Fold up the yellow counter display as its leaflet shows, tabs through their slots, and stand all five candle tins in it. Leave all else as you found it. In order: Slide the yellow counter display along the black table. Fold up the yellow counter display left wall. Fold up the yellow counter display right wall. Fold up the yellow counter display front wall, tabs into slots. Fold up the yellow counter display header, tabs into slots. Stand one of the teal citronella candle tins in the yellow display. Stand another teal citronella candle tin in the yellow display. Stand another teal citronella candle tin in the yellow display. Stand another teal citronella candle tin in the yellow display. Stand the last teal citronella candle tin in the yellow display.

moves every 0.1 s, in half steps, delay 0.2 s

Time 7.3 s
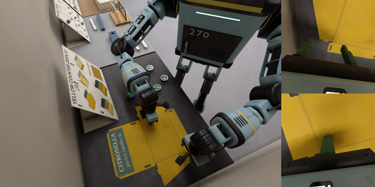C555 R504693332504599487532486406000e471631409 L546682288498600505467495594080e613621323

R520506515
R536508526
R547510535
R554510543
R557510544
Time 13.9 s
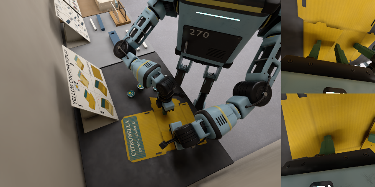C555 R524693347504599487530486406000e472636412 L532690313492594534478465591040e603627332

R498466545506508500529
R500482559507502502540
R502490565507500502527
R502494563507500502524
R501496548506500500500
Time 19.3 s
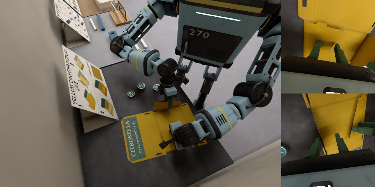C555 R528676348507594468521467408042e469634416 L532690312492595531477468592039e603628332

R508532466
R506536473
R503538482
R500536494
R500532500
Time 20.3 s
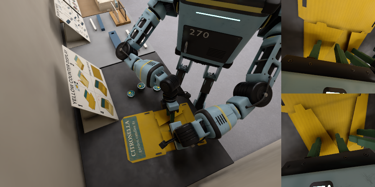C555 R531690337507595469521468408042e476639411 L532690313492595531477468592039e603628332

R502504487495500497500
hold
hold
hold
R501506489 L498492520499502498506
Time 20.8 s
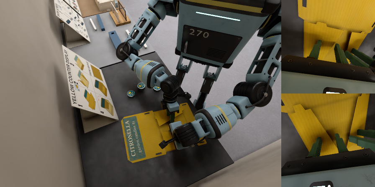C555 R531690337507595469522468408040e476639410 L532690313492595531477468592039e603628332

L495472529492502496500
L496458518484500497500
L501454497477500495500
L505462475475500494500
L510474459477500493500
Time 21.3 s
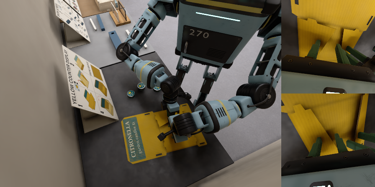C555 R531689336507594467522467408039e476639410 L531682316495598519477480595045e607628330

R499506498 L512494448482500496500
L515512442486500496500
L513520439489500497500
L513522443489500497485
L509524463
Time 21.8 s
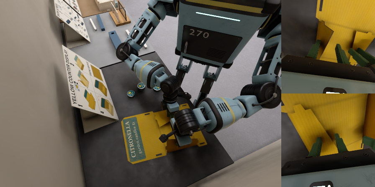C555 R531689336508594467522466408039e476639410 L534681304499600504477496597045e607624327

L503522482
L500514494
hold
L500502500
L500502500500500500482
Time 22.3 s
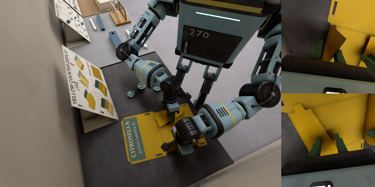C555 R531689336508594467522466408039e476639410 L536685297500600500477500597030e606623328

L500502500
hold
hold
L500502500500500500488
hold
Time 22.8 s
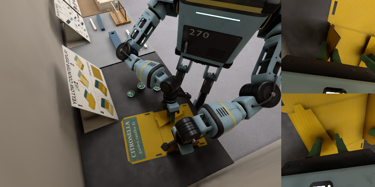C555 R531689336508594467522466408039e476639410 L536685297500600500477500597012e606624328

hold
hold
hold
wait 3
R499504498500500500506
R499494498504500501500
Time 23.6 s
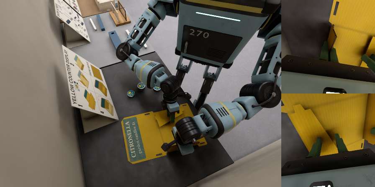C555 R531689336508594467522467408039e476639410 L536685296500600498477502597002e606624328

R498480501509502503500
R499468503516502505500
R500462506523500505500
R496466520527500506500
R490476539527500506500
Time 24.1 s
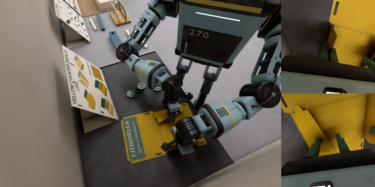C555 R531684337504598479522479405045e477635404 L536685297500600500477500597002e606624328

R483498571525500506500
R479516591523500505485
R486524566513500502500
R492524528
hold
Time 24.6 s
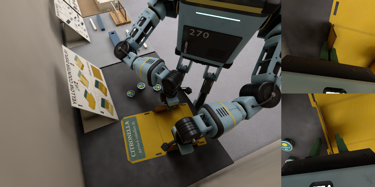C555 R527683353500600499522499402030e474634408 L536685297500600500477500597002e606624328

R500506500
hold
R502502499502500499470
R502500499
hold
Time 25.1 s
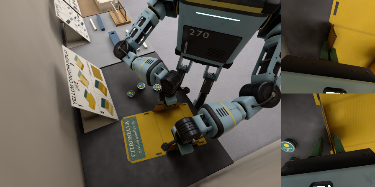C555 R527685354500600500522500402021e474635408 L536685297500600500477500597002e606624328

hold
hold
hold
R498500501500500500528 L500502500500500500528
hold
R500500500
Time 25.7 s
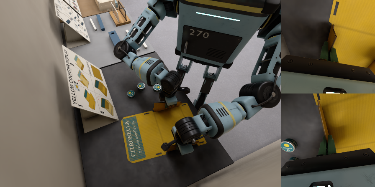C555 R527685354500600500522500403010e474634408 L536685297500600500477500597011e606624328

Re505506503
hold
hold
hold
hold
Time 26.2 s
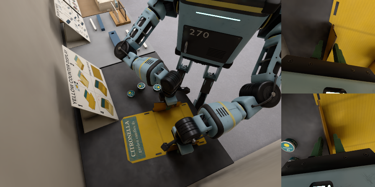C555 R527685354500600500522500403030e474635409 L536685297500600500477500597030e606623328

hold
R501500502
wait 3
R496480499500500500503 L515480501500500500504
R491454499500502500508 L532458506500502500512e548494472
R487428494500506500500 L553440514500510500500e572492464
R488418489502510499500e481448475 L569436524500522500507e584494466
R497432478503528497500e486444469 L573448531500542500500
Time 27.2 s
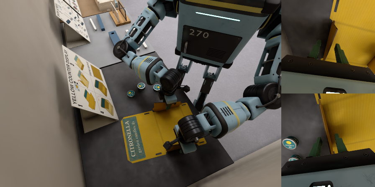C555 R526679354500600500521500402038e472632407 L540679298500600500478500598042e615623323

R507462470504546494495e498460469 L568474541500562500504
R512488467506558492500e511486475 L553496558500572500500
R514496466506562492489 L537502574498574501503
R511506475508564491500 L524506587498574501500
R506514485510566491490 L518510593499572503503
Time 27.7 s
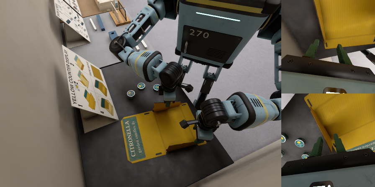C555 R526667347505600502484503401026e473624400 L557671310498600499527502596056e635623319

R503518491510566491500 L512514593497572503500
R503520491510564491494 L510520589497574503500
R503526491511564490500 L504534577496574501500
R502532487512564492493 L500546563496570501500
R504544480513564494500 L497542547496554501500
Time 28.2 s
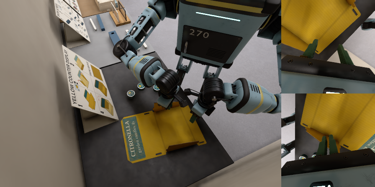C555 R528670343515599505436513425007e475629401 L561673332495600498578505563059e639626320

R505554475515560493500 L495530531499536503500
R506548479513546494500 L496516514499520503500
R503534484508532497500 L499504504500506500500
R501518491502516499500
R499506498500504500500
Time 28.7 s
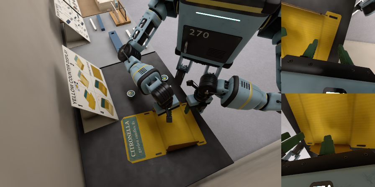C555 R529682338525597506408525471000e480636402 L560682343492600498597508523059e638629322

hold
hold
R498520501 L496532499
R496540499 L491558499
R496546501 L491558499
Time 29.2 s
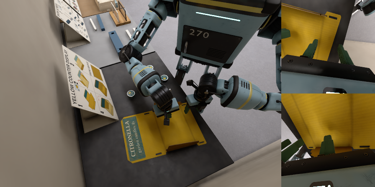C555 R529685337525597506406526478000e481637402 L560684343492600498597508524059e637630322

R497534499 L493538498
R500526500 L496522499
R500516500 L496512499
R501510502
hold
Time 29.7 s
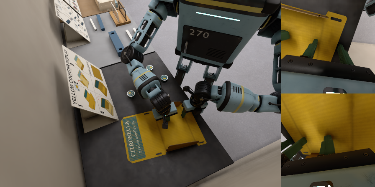C555 R528693337525597506406526478000e483639403 L559694343493600498597507523060e636633325

R501510502
hold
L495506497
R505514503 L486504496
R507516502 L477502495
R508518504 L479498494
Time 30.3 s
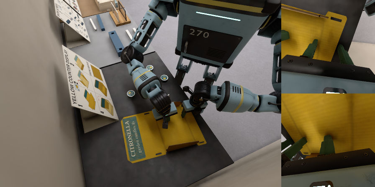C555 R528693337525597505406525478000e483639403 L559694343494600499597506523060e635633325

L486492496
L497490497
L506492500
L506502500
L502512499
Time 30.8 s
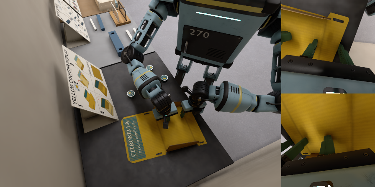C555 R528694337524597505406525478000e483639403 L557693343494600499597506523060e634633324

L490508495
L481504494
L479500492499500504500
L483494493497500509500
L483488493495500516500
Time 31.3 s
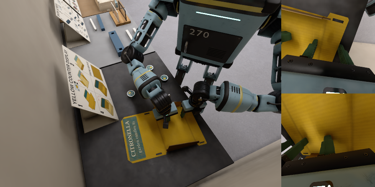C555 R528694337524597505406525478000e483639403 L557694343495600499597505523061e634633325

L484484495494500521500
L485476494495500523500
L485472494495500523496e527490493
L483470493495500523500
L481470494496500520493
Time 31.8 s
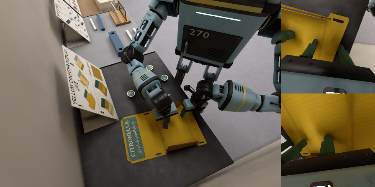C555 R528694337524597505405525478000e483639403 L557691343483599496596517523061e640633324

L481472494495500516500
R499502498500500500510 L502508499501500496500
R499500498500500500505
hold
hold
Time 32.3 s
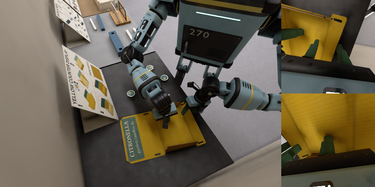C555 R528693337524597505405524478000e483639403 L556688343477597494594524522052e642632323

hold
hold
hold
R503510501 L509502501501500496504
R504516501 L514506504502500493500
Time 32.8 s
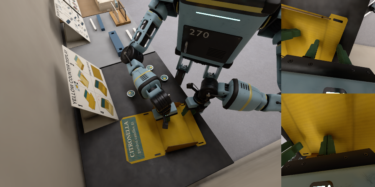C555 R528693337524597505405524479000e483639403 L556689343478597495595523523052e642632324

R504518501 L509516503502500493500
L502524499503500495500
L492518496
L484506495
L486500496
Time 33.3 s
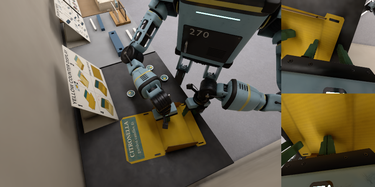C555 R528693336523597505405524479000e483639403 L558692343483598496596518523056e641633324

hold
hold
L492498496500500500500
L487498494
L485490492498500507500
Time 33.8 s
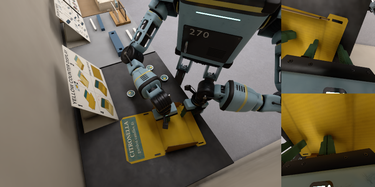C555 R528693336523597505405524479000e483639403 L556692343484599496596517523057e639633324

L483480493496500514500
R505516503 L483474493496500518500
L480472492496500518494
L479472492495500516500
R499502498500500500500 L499502498500500500492
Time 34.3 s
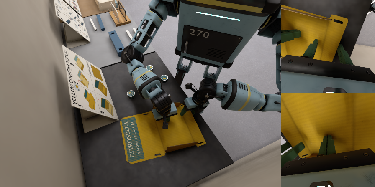C555 R527693336523597504405523479001e483639403 L555688342476597494594525522053e641632324

hold
L500508500501500497500
hold
hold
R503510501 L496496499499500504500
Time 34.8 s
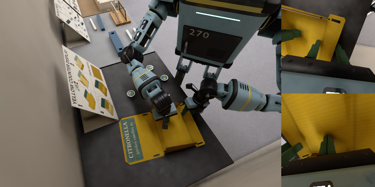C555 R527693336522597504405523479000e483638403 L555689342477597495595523522046e641632324

R503516501 L494492500498500507500
R503516501 L487484498499500509500
L482480497499500509496
L480478496497500511500
L475478495497500511489
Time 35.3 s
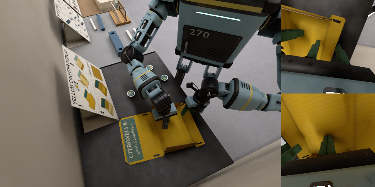C555 R527693336522597504405522479000e483639403 L554686342473596493593528522046e642632324

L475482494
L475490494499500504492
L477496495499500504500
L479498494500500506497
L482500496
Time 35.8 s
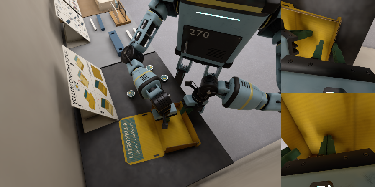C555 R527693336522597504405522479000e483638403 L550683341469595492592532522028e640631323

L484500495
L484502495499500503500
L485502494
L486502496
hold
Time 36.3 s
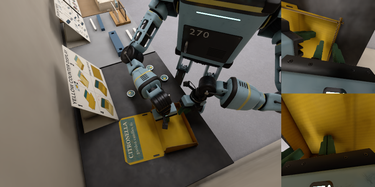C555 R527693336522598504405522479000e483639403 L547683341467594492592533522026e638632323

hold
L499502498500500500500
R503510501 L509500501503500495500
R499492503503500495500 L511490501504500486500
R489468504503500495515 L508476499505500477496
R454448496500498500500 L494462500507500470500
